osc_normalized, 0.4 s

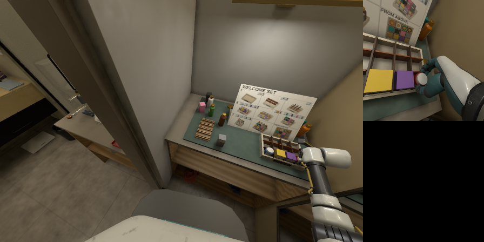R 478 -587 71, 1 1 -100, 76 -65 0, 37, tips 16 19 124, 24 71 125, 6 71 125, -10 43 56, -22 42 51. Base. Camera 69 10 719, 65 13 -75, 20 -98 0

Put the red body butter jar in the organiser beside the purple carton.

[0.000, 0.000, 0.000, 0.000, 0.000, 0.000, 0.06, -0.004, -0.096, 0.010, 0.004, 0.067, 0.006, 0.002, 0.054, 0.006, 0.000, 0.000, 0.000, 0.000, 0.000, 0.000, 0.000, 0.000, 0.000]
